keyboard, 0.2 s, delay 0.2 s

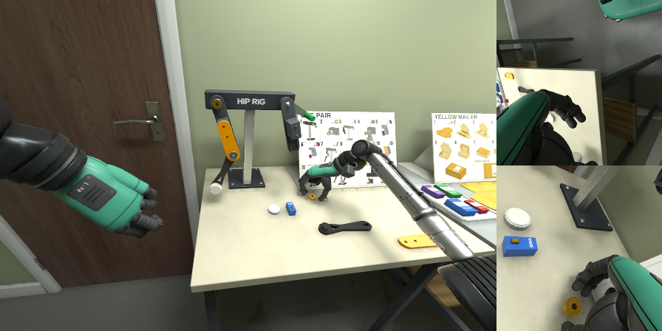R 244 386 507, 1 100 1, -79 0 61, 41, tips 15 19 124, 24 75 125, 6 75 125, -10 40 66, -21 39 60. L -199 245 254, -10 70 70, -81 -47 35, 52, tips 15 -13 125, 24 -80 126, 6 -81 125, -10 -40 66, -21 -39 59. Base. Camera 406, 2 48 88, 100 -4 0

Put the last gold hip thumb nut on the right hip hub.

R> f4
